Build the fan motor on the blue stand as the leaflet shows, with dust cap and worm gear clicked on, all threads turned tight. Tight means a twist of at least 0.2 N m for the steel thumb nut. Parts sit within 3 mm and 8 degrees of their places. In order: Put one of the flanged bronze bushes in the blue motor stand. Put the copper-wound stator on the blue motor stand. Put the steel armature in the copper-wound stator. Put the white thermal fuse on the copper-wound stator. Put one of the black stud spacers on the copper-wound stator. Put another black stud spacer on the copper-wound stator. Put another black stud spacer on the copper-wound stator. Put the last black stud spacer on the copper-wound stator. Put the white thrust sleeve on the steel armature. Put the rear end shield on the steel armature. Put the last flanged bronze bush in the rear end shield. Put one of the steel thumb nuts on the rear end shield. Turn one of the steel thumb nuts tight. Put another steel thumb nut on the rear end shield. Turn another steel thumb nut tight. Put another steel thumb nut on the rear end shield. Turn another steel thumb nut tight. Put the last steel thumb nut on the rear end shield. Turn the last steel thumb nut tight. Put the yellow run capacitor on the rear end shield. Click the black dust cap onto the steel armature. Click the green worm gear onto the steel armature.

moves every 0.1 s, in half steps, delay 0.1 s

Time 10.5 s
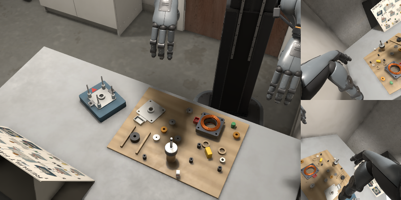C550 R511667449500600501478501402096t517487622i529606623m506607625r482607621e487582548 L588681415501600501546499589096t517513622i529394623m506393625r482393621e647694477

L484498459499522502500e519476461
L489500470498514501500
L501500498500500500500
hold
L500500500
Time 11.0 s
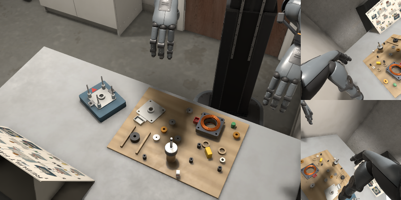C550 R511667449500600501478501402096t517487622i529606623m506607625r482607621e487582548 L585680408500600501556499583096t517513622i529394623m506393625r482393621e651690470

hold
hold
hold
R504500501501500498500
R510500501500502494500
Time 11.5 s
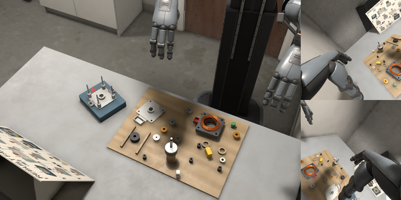C550 R511667449500600501478501402096t517487622i529606623m506607625r482607621e487582548 L585680408500600501556499583096t517513622i529394623m506393625r482393621e651690470

R519500499499504489500
R527500499500504484500e499502498
R533498501502504478500e499500498
R538496498501508473500e496504499
R547492496501510467500e494508498
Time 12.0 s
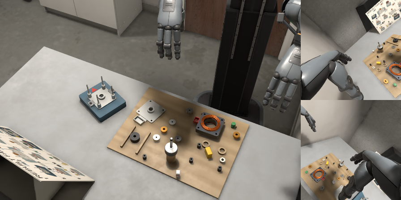C550 R518667449515599501475505403096t517487622i529606623m506607625r482607621e486583548 L585680408500600501556499583096t517513622i529394623m506393625r482393621e651690470

R551488495502512463500e492508498
R554482492501514459500e491508495
R555478488500516454500e491510495
R552472485501520451500e491512495
R549466480502522447500e489514495
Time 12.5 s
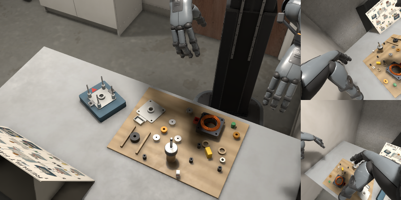C550 R532663447546589499467516407096t517487622i529606623m506607625r482607621e484585547 L585680408500600501556499583096t517513622i529394623m506393625r482393621e651690470

R544460475503526443500e489516495
R534456468503530441500e489516495
R521452462506534439500e487516494
R507452458508540438500e486518496 L500500500
R493456455510542439500e486520496
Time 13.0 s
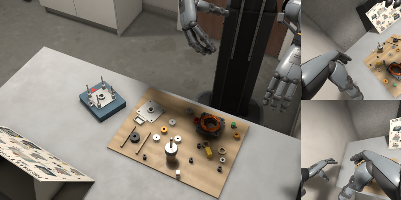C550 R544649438585549482458543420096t517487622i529606623m506607625r482607621e481588545 L585680408500600501556499583096t517513622i529394623m506393625r482393621e651690470

R480462451511546437500e486520496
R462472448515550438500e486520496
R447486451518552439500e488520497
R435502456522554440500e488522497
R425520461527558439500e486524496
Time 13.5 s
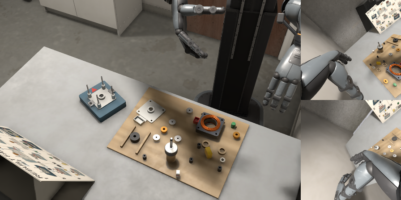C550 R537640425586508450461574445096t517487622i529606623m506607625r482607621e478594544 L585681408500600501556499583096t517513622i529394623m506393625r482393621e651691470

R418536466530562434500e484528498
R406558471540574422500e480542497
R405578477546586405500
R419584487546588398500
R438580494543584402500e475586491
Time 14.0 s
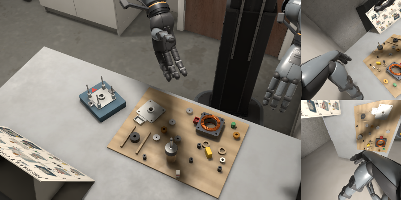C550 R509654413525491404514599494096t517487622i529606623m506607625r482607621e473604543 L585680408500600501556499583096t517513622i529394623m506393625r482393621e651690470

R456576503539580407500
R468574510536576412500
R480568513532572419500
R490562516531568423500
R494554515527566429500
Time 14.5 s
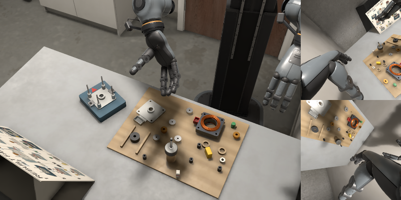C550 R497673415466528410576564491096t517487622i529606623m506607625r482607621e469627541 L585680408500600501556499583096t517513622i529394623m506393625r482393621e651690470

R498548514524564434500
R502544515523562438500e509570496
R506540516522558442500e512564495
R510538515521556446500e514558495
R512534516520552449500e516554496
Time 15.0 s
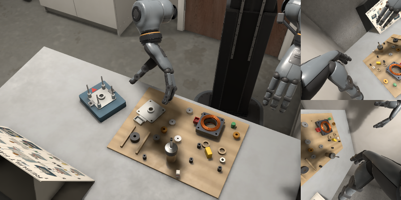C550 R497689421456576452583515447096t517487622i529606623m506607625r482607621e471645539 L585681408500600501556499583096t517513622i529394623m506393625r482393621e651691470

R515530514519550453500e518550496
R515528514520546456500e518546494
R515524512519542461500e516540494
R516522510516538465500e516536496
R514518508515534469500e516532496
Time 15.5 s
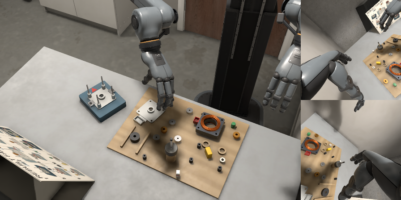C550 R502698425477596483556499417096t517487622i529606623m506607625r482607621e475659538 L585681408501600501556499583096t517513622i529394623m506393625r482393621e651690470

R512516507514530473500e516528496
R511512507512526478500e513524497
R511510507509520484500
R509508505507516488500
R506506502506510491500
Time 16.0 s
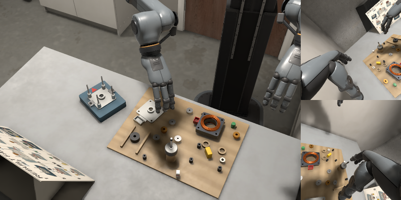C550 R505702428497600498533499406096t517487622i529606623m506607625r482607621e479666538 L585680408500600501556499583096t517513622i529394623m506393625r482393621e651690470

R504502501503506495500
R502500501501502498500
hold
R500500500
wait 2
Rr500499500
Rr502480501
Rr504449488
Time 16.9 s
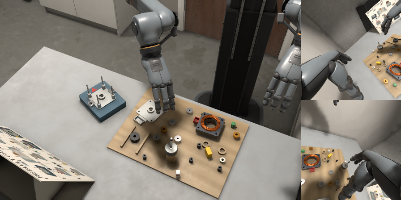C550 R506702428500600500529500404096t517487622i529606623m506607625r482607621e479667537 L585680408500600501556499583096t517513622i529394623m506393625r482393621e651690470

Rr505438458
Rr503459449
Rr500486462
hold
Rr500500495
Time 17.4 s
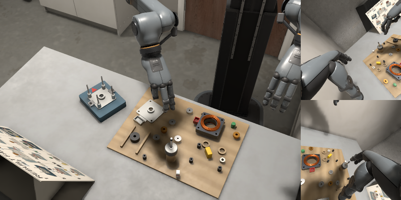C550 R506702428500600500529500404096t517487622i529606623m506607625r487540572e479667537 L585680408500600501556499583096t517513622i529394623m506393625r482393621e651690470

Rt500503501i500498501m500497500
R500502500t500508502i499492501m500492500
R500508500t500512502i499489501m500488500r500500499
R500516500t500510501i499488500m500488500
R500522500t500511500i499489500m500488500
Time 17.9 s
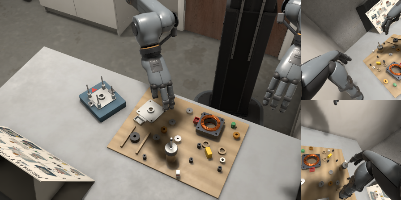C550 R506703428500600500529500404087t517495624i528598625m506599625r487540567e479667537 L585680408500600501556499583096t517513622i529394623m506393625r482393621e651690470

R500528500t500509500i499488500m500488500
R500536500t500510500i499488500m500488500
R499544502t500510500i499488500m500488500
R501552502t500509500i499488500m500488500
R500556500t500509500i500495500m500495500
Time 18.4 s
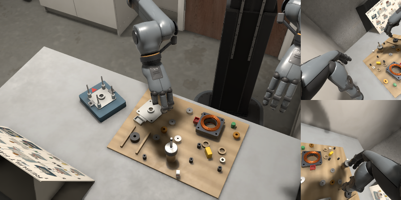C550 R506710428500600500530500404056t517509624i527580625m506582625r487540567e481670538 L585680408500600501556499583096t517513622i529394623m506393625r482393621e651690470

R500558500t500509500i500495500m500495500
R500556500t500502499i500496499m500497499
R499556502t501515496i499489498m500489497r500501498
R499556502t500503500i500499500m500498500r500501500
R500554500t500513498i500496499m500496499r500500499
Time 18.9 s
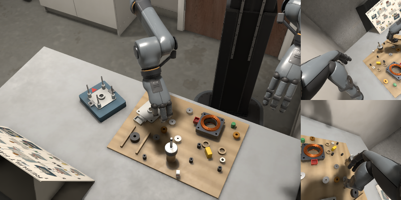C550 R506727428500600500530500404029t517522623i525567624m506569623r487540566e485674539 L585680408500600501556499583096t517513622i529394623m506393625r482393621e651690470

R502550501t499496501i500505501m500504501r500500501
R500544500m500503501
R500536500r500500501
R500528500
R500518500
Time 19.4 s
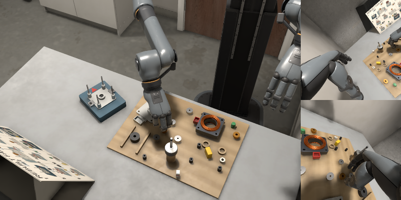C550 R506740428500600500529500404029t517524623i526570625m506570624r487541566e488678538 L585680408500600501556499583096t517513622i529394623m506393625r482393621e651690470

R502510501
R500504500
R500502500
hold
hold
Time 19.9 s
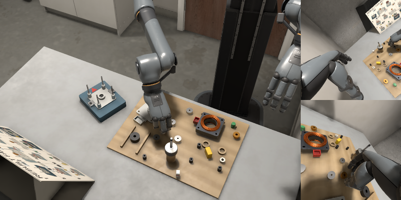C550 R506743428500600500530500404030t517523623i526570625m506570624r487541567e489679538 L585680408500600501556499583096t517513622i529394623m506393625r482393621e651690470

R502506499
R507514498
R509526498
R507534498
R505532497
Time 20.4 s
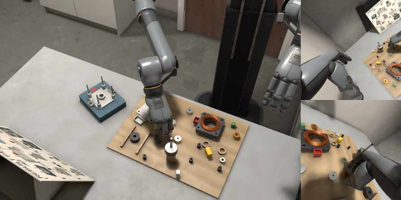C550 R507747428500600500530500404030t517523623i526570625m506570624r487541567e490680537 L585680408500600501556499583096t517513622i529394623m506393625r482393621e651690470

R502522499
R500512500
hold
hold
Rt500502500i500497500m500498500
Rt500504500i500495500m500495500
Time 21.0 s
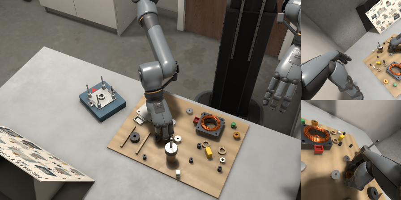C550 R508751427500600500530500404030t517523623i526570625m506570624r487541567e492682536 L585680408500600501556499583096t517513622i529394623m506393625r482393621e651690470

Rt500504500i500495500
Rt500504500i500495500m500495500
Rt500503500i500495500m500495500
Rt500503500i500495500m500495500
Rt500498500i500500499m500495500
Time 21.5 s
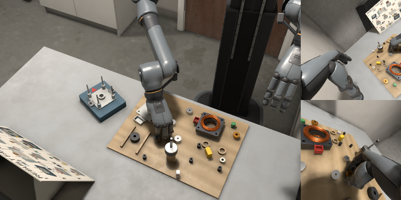C550 R508751427500600500529500404019t517528623i525563625m506563625r487541567e492682536 L585680408500600501556499583096t517513622i529394623m506393625r482393621e651690470

Rt500502500i500498500m500499500
Rt501508499i500496499m500498499r500500499
Rt501511497i500494498m500498498r500500497
Rt501508498i500496499
Rt501509498i500495499r500500497
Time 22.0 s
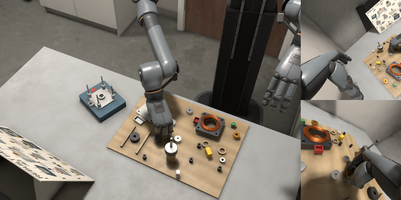C550 R508751427500600500529500404017t517528624i525562625m506561625r487541566e492682536 L585680408500600501556499583096t517513622i529394623m506393625r482393621e651690470

Rt501508498m500497499r500500497
Rr500500497
Rr500500497
hold
Rr500501497
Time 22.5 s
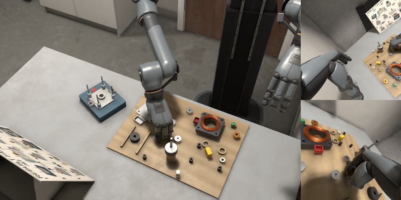C550 R508751427500600500530500404016t517529623i525562625m506561624r487541560e492682536 L585680408500600501556499583096t517513622i529394623m506393625r482393621e651690470

R500498500
R500486500
R499472502i500494498r500501498
R490456508500502500500
R475448516500506500500
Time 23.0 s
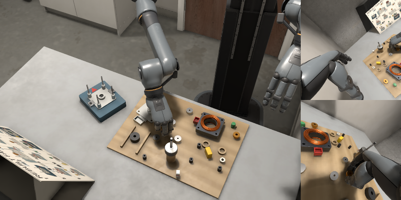C550 R507748427500600500530500404016t517529623i525562625m506561624r487542557e491681537 L585680408500600501556499583096t517513622i529394623m506393625r482393621e651690470

R455448529500514500500
R437454543501522498500
R424460550499526498500
R418464553498526499500t501510498i499493498e494474561
R415468554500526500500t501512497m500496498
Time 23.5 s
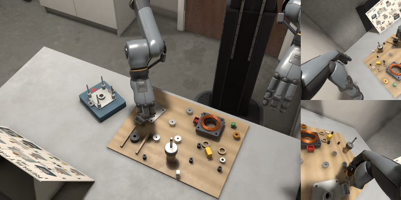C550 R491734438501600499512499401016t517529623i525562625m506561624r486542556e486674549 L585680408500600501556499583096t517513622i529394623m506393625r482393621e651690470

R415472556500528500500
R415472556500528500500i499492497
R414472558500528500500
R414474558498528499500
R415478556498528499500
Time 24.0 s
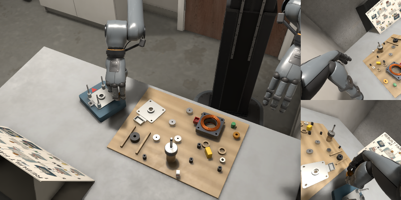C550 R470727451501600498489498401015t516529623i525562625m506561624r486542556e486667563 L585680408500600501556499583096t517513622i529394623m506393625r482393621e651690470

R420490553500526500500
R427504547500522500500
R448524534500516500500
R467540522499512502500
R485540508
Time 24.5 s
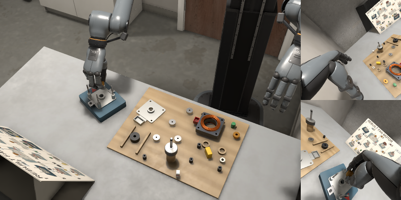C550 R449728464501600497467497406015t516529623i525562624m506561624r486542556e489664571 L585680408500600501556499583096t517513622i529394623m506393625r482393621e651690470

R495532503
R500518500
R502506501
hold
hold
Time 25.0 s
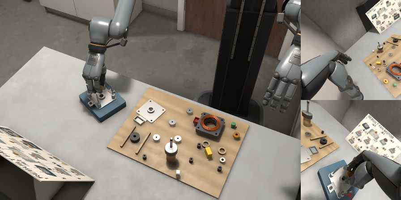C550 R448734465501600496465497406015t516529623i525562624m506561624r486542556e490667570 L585680408500600501556499583096t517513622i529394623m506393625r482393621e651690470

R500500500
R500504500
R500510500
R500512500
R498510499501500498500
R498510499
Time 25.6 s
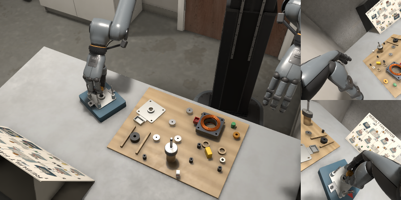C550 R448736465501600497465497406015t516529623i525562624m506561624r486542556e491668569 L585680408500600501556499583096t517513622i529394623m506393625r482393621e651690470

R498510499
R500512500
R500510500
R499510502
R499512502
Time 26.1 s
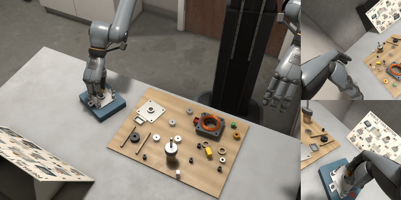C550 R448739465501600497465497406015t516529623i525562624m506561624r486542556e491669568 L585680408500600501556499583096t517513622i529394623m506393625r482393621e651690470

R500512500
R501510498
R500510500
R500512500
R500512500
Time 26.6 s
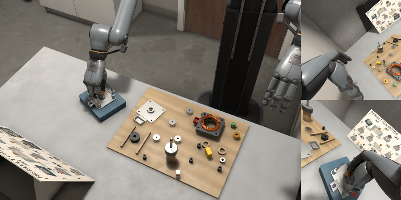C550 R448742465502600497465497406015t516529623i525562624m506561624r486542556e491670567 L585680408500600501556499583096t517513622i529394623m506393625r482393621e651690470

R500500500t502512497m500497500
hold
R500500500
hold
hold
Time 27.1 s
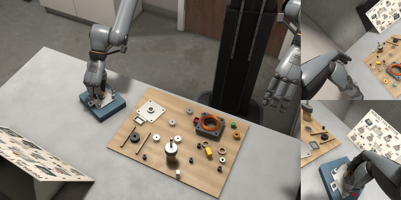C550 R448742465501600497465497406016t516529623i525561624m506560625r486542556e491670567 L585681408500600501556499583096t517513622i529394623m506393625r482393621e651690470

hold
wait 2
R499502498
hold
R502502499
R504502499
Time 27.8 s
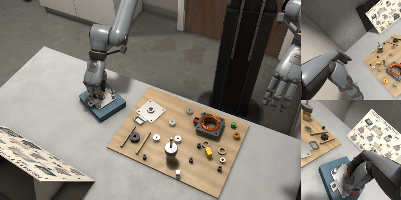C550 R448742465501600497465497406015t516529623i525561624m506560624r486542556e491670567 L585680409500600501556499583096t517513622i529394623m506393625r482393621e651690470

R504502501
R501500502
R499500504
hold
R498502501
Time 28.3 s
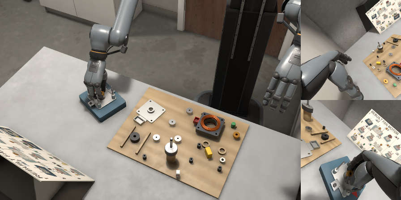C550 R448742465501600497465497406015t516529623i525562624m506560625r486542556e491670568 L585681408501600501556499583096t517513622i529394623m506393625r482393621e651690470

R496502499
R497502497
R499502498
R501502496
R501502498
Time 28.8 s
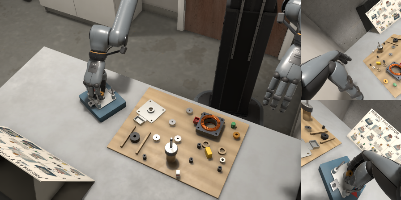C550 R447743465501600497465497406015t517529623i525561624m506560625r486542556e491671567 L585680408500600501556499583096t517513622i529394623m506393625r482393621e651690470

R502502501
hold
hold
hold
R502506501
R500510500
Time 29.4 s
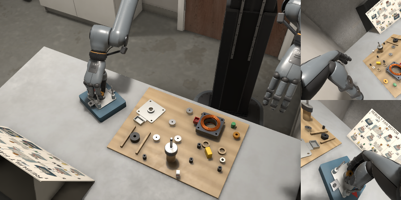C550 R448743465501600497465497406015t517529623i525561624m506560624r486542556e491671567 L585680408500600501556499583096t517513622i529394623m506393625r482393621e651690470

R500500500500500500500
hold
hold
hold
hold
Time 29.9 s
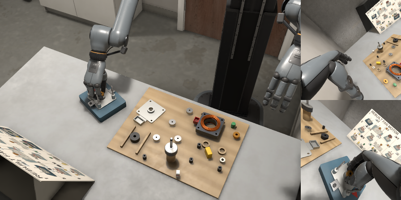C550 R448743465501600496465497406015t517529623i525561624m506560624r486542556e491671567 L585680408500600501556499583096t517513622i529394623m506393625r482393621e651690470

hold
hold
R500500500501500498500
R499502498
R499502496
R501502496
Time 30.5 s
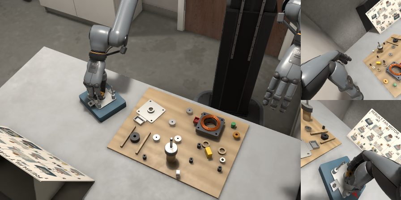C550 R448743465502600497465498406015t517529623i525561624m506560624r486542556e491671567 L585680408500600501556499583096t517513622i529394623m506393625r482393621e651690470

R503502497
R504502499
R504502501
R503502503
R503502505
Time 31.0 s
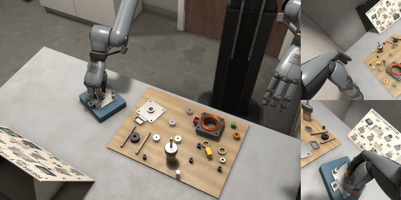C550 R448743465502600497465497406015t517529623i525561624m506560624r486542556e491671567 L585680408500600501556499583096t517513622i529394623m506393625r482393621e651690470

R500502506
R498502506
R497502503
R496502501
R496502501
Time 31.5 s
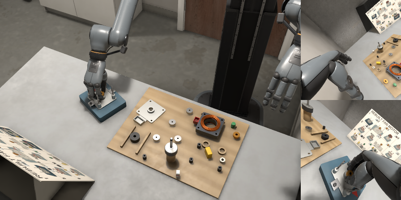C550 R448743465502600496465497406015t517529623i525562624m506560624r486542556e491670567 L585680408500600501556499583096t517513622i529394623m506393625r482393621e651690470

R496502499
R497502497
R499502496
hold
R501502498
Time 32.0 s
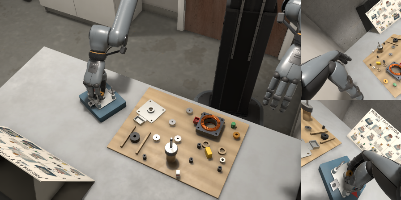C550 R447743465502600497465498406015t517529623i525562624m506559624r486542556e491671567 L585680409500600501556499583096t517513622i529394623m506393625r482393621e651690470

R502502501
Rt500513496m500498499
hold
hold
hold
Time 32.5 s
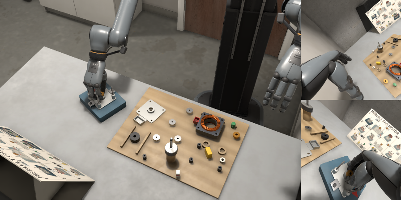C550 R448743465502600497465497406015t516529623i525562624m506560624r486542556e491671567 L585680408500600501556499583096t517513622i529394623m506393625r482393621e651690470

R499502498
R498502493
R500502494
R503500497
R505500497
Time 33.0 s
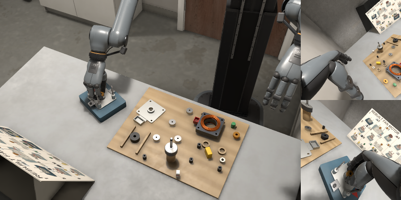C550 R448743465502600497465498406015t516529623i525561624m506560624r486542556e491671566 L585680409500600501556499583096t517513622i529394623m506393625r482393621e651690470

R504502499
R505502503
R505502505
R500502506
R498502508
